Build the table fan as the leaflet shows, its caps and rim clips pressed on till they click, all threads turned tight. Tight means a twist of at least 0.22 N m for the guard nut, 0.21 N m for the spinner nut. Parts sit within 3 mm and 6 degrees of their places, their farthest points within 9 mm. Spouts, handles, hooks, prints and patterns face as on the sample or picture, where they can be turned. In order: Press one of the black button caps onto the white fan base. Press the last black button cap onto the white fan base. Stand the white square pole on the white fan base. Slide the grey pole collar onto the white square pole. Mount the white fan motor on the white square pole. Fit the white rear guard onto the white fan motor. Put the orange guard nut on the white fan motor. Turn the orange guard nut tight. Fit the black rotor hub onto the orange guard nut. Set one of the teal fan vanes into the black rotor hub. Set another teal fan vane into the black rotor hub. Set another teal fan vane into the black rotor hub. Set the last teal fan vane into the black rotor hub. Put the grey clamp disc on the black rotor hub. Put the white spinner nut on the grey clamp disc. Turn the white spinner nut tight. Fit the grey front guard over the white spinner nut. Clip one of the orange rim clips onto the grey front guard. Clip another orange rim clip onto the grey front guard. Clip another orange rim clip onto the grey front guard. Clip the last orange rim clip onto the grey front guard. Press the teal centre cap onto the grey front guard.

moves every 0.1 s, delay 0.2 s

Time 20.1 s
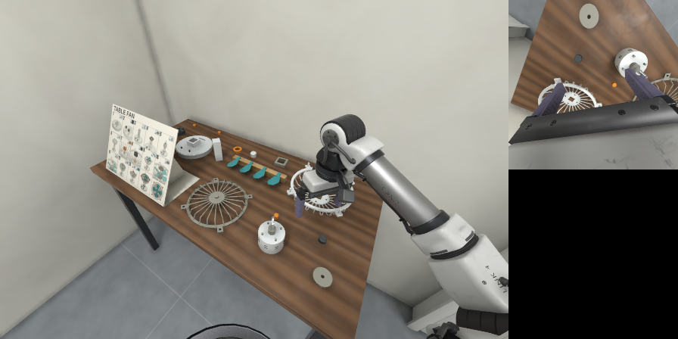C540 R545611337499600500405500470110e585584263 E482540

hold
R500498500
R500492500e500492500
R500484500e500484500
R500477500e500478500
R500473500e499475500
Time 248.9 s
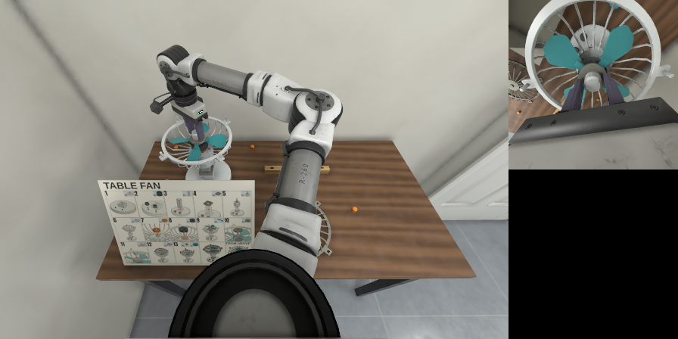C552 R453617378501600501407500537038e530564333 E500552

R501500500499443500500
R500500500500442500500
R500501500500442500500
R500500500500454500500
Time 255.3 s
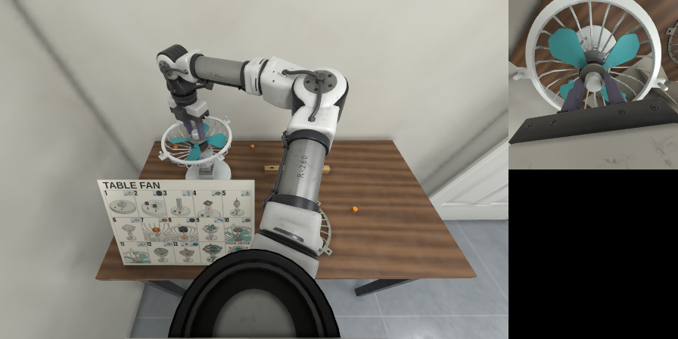C552 R453617378500600500596500471039e530554331 E500552

R500500500500442500500
R501500500500443500500
R500500500500443500500
R500500500499442500500
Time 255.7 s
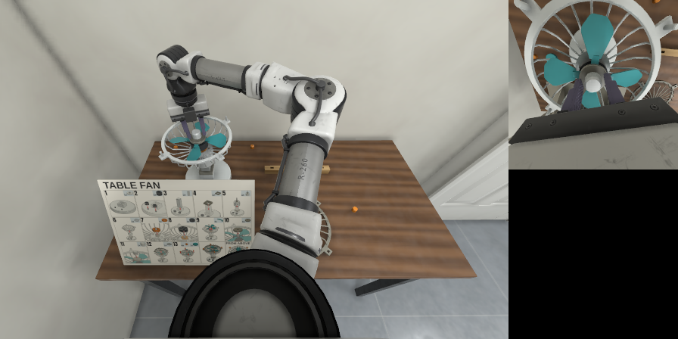C552 R453617378500600500587500550039e530558332 E500552

R500500500500442500500
R499500500500442500500
R500500500500443500500
R500500500500443499500
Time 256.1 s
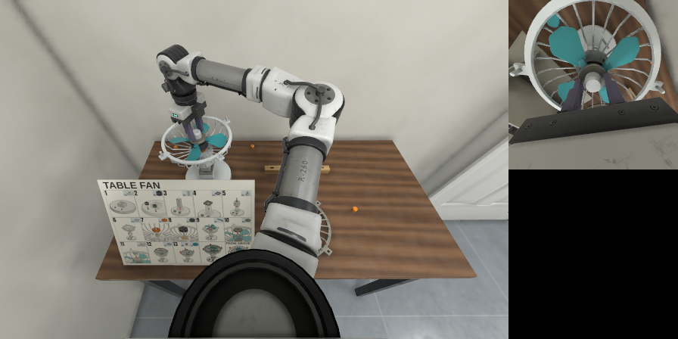C552 R453617378500600500523500597039e530561332 E500552

R500500501500442500500
R500500500500442500500
R500500500499442500500
R500500500500442500500
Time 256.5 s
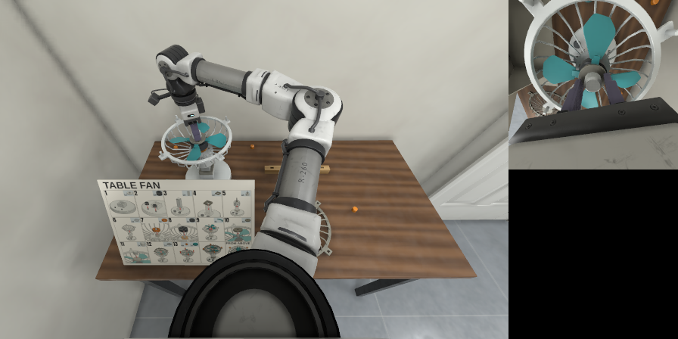C552 R453617378500600500445500584039e530563333 E500552

R500500500500442500500
R500500500500443500500
R500500500500443499500
R500500500500442500500
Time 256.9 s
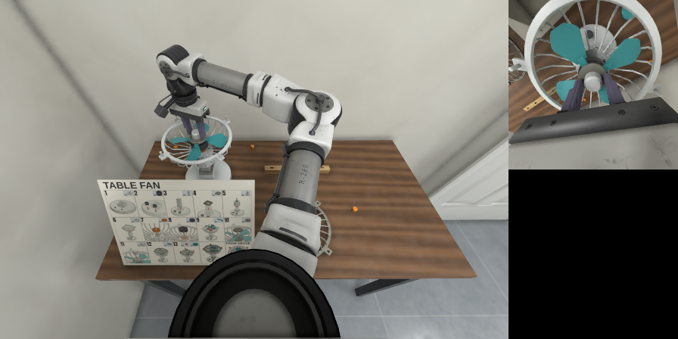C552 R453617378500600500402500518039e531565333 E500552

R500500500500442500500
R500500500499442500500
R500500500500455499500
R500500500500476500500
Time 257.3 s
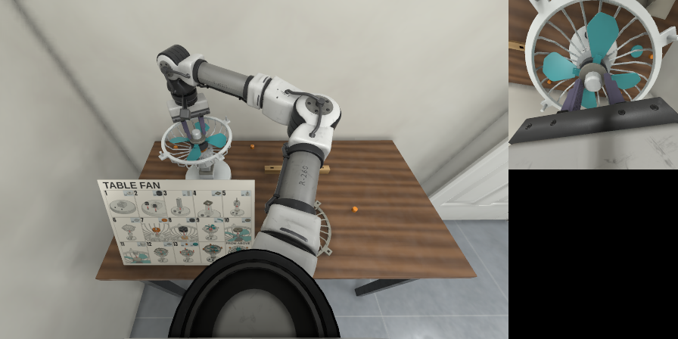C552 R453617378500600500426500433039e530567333 E500552

R500500500500493500500
hold
R500500500500501500461
R500500500
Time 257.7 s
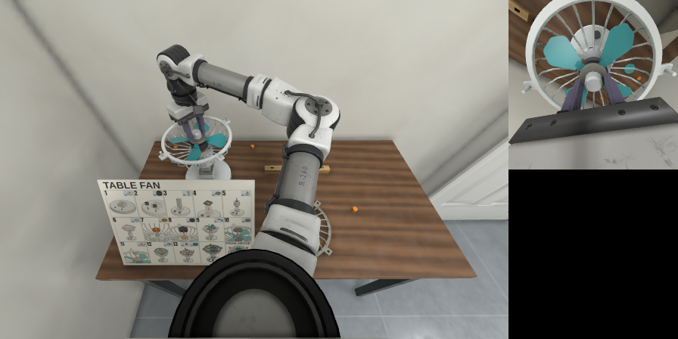C552 R453617378500600500434500425039e530567333 E500552

hold
hold
hold
hold
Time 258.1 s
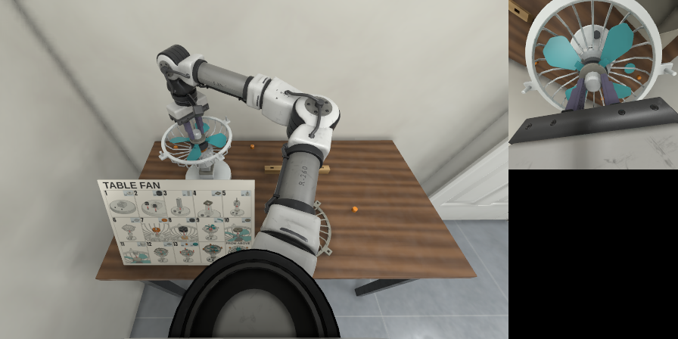C552 R453617378500600500434500425028e530567333 E500552

R500500500500512500500
R500500500500533500500
R500500500500550500500
R500500500500557500500
R500500500500558500500e500499500
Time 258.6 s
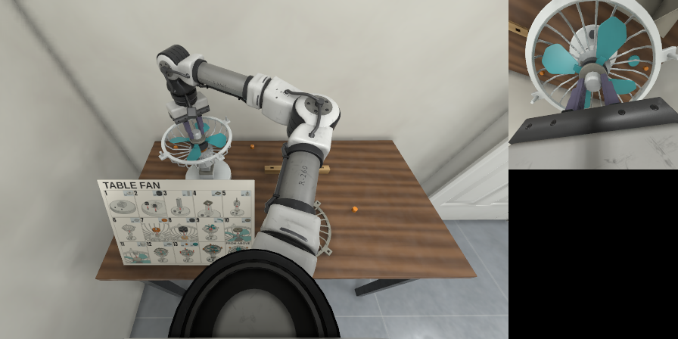C552 R453617378500600500406500466028e530566333 E500552

R500500500501558500500
R500500500501558500500
R500500500501558500500
R500500500501558500500
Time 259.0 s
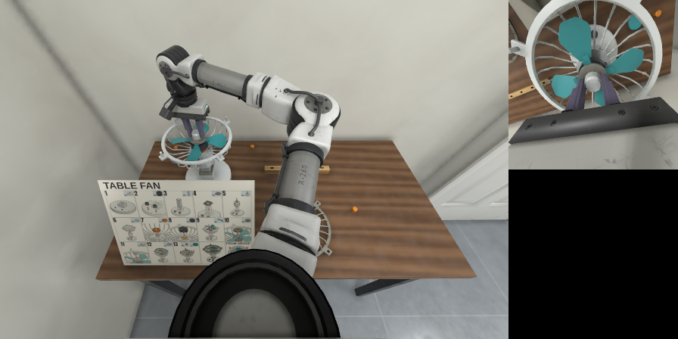C552 R453617378501600500407501536028e530565333 E500552

R500500501501558500500
R500500501501558500500
R500500501501557500500
R500500500501557500500
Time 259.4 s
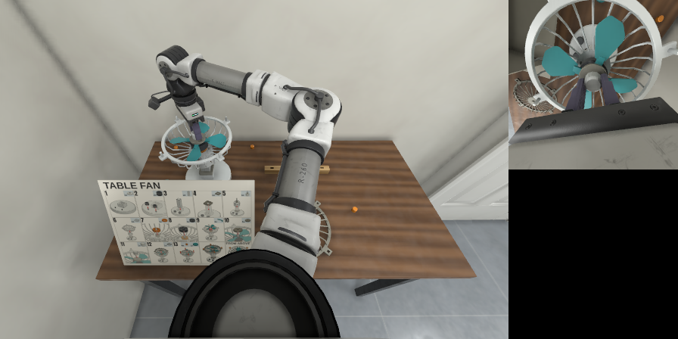C552 R453617378501600499462501593028e530563333 E500552

R500501501501558500500e501497499
R500501501501558500500
R500501501501558500500
R500501501501558500500
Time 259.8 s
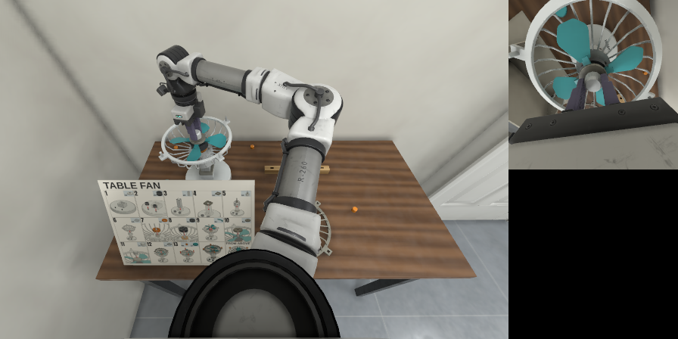C552 R453617378500600499541501591028e530561333 E500552

R500501501501558499500
R500501501501558499500
R500501501501558499500
R501501500501558499500
